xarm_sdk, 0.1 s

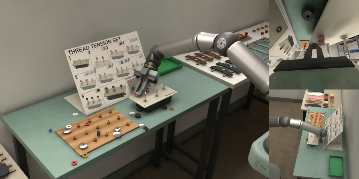R 209 -633 917, 74 23 -63, -30 95 -1, 15. Base. Camera 1103 297 1685, -59 -63 -50, -75 66 4
arm.set_servo_cartesian([209.0, -633.2, 917.5, -179.3, 50.9, -162.0])
arm.set_gripper_position(114)
base.move(0.0, 0.0, 0.0)

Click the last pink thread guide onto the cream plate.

arm.set_servo_cartesian([207.9, -632.5, 908.7, -180.2, 49.8, -162.7])
arm.set_gripper_position(54)
